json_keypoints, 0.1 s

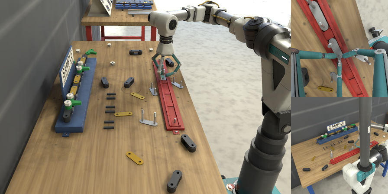R 399 -375 10, -1 -1 -100, -48 88 0, 20, tips 0 -17 167, 14 8 167, -15 8 167. Base. Camera 713 795 666, -16 -83 -53, -98 17 3
{"arm": {"points": [400.5, -373.9, 130.3, 408.8, -392.8, 10.4, 389.5, -357.2, 10.3], "thumb": [0.0, -16.7, 167.1], "index": [14.5, 8.1, 167.3], "middle": [-14.5, 8.3, 167.0]}, "base": [0.0, 0.0, 0.000]}

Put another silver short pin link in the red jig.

{"arm": {"points": [400.4, -374.0, 134.9, 409.1, -393.3, 15.0, 389.2, -356.8, 14.9], "thumb": [0.0, -16.6, 167.0], "index": [14.9, 8.2, 167.3], "middle": [-14.9, 8.4, 167.0]}}
